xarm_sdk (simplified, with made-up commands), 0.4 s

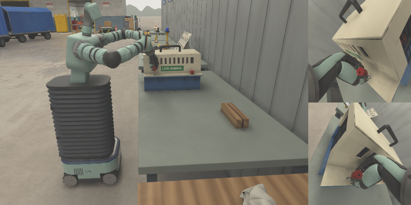R 531 -164 175, 4 -3 -100, 58 82 -1, 21, tips 13 21 104, 17 55 105, 3 54 105. L 532 166 176, 0 -1 -100, -94 35 -1, 21, tips 13 -22 105, 18 -55 106, 3 -56 105. Base. Camera 460 -1630 507, 4 93 -37, 100 -5 -2
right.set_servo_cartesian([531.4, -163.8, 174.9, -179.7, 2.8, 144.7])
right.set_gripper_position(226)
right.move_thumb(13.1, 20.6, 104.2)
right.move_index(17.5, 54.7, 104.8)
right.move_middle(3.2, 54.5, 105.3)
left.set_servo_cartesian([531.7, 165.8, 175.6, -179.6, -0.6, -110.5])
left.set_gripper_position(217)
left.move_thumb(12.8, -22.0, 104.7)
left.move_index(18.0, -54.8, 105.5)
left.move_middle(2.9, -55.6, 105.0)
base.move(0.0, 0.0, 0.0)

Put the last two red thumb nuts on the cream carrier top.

right.set_servo_cartesian([532.4, -165.5, 160.0, -179.8, 2.1, 144.7])
right.set_gripper_position(63)
right.move_thumb(12.8, 29.1, 102.2)
right.move_index(17.1, 49.9, 103.6)
right.move_middle(3.9, 50.5, 104.0)
left.set_servo_cartesian([532.1, 165.9, 160.4, -179.6, -0.7, -110.5])
left.set_gripper_position(62)
left.move_thumb(14.4, -37.1, 100.7)
left.move_index(17.4, -45.7, 103.1)
left.move_middle(2.7, -50.9, 103.5)
base.move(0.1, 0.1, 0.0)
